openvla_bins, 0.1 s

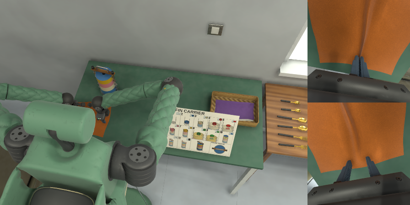R -332 109 1879, 4 51 86, 17 -85 50, 42. L -537 89 1907, 5 51 86, -16 85 -50, 2. Base. Camera 1672, -5 -51 -86

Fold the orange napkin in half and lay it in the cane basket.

129 129 130 128 128 128 98 128 128 128 128 128 128 11 128 128 128
